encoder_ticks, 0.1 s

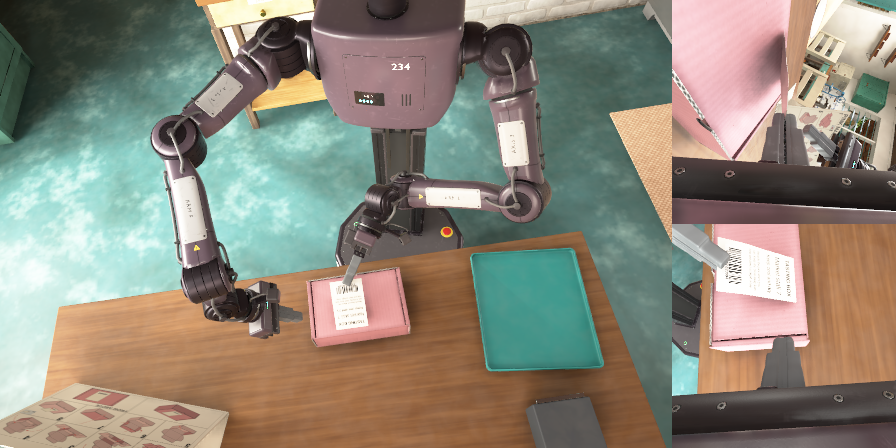R joints 87 37 -101 65 -68 37 15, 559 -163 153, -16 55 -82, 96 28 0, 0. L joints 45 19 -114 105 73 -53 -47, 449 -64 128, 88 -30 -36, 41 12 91, 0. Torso joints 845. Base. Camera 854 113 1207, -45 -19 -88, -16 98 -12
3032,2467,893,2783,1276,2470,2218,0,2561,2269,752,3244,2881,1444,1515,0,845,0,0,2048

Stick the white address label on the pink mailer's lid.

3022,2466,902,2830,1312,2442,2277,0,2544,2261,743,3218,2880,1461,1529,0,846,0,0,2048
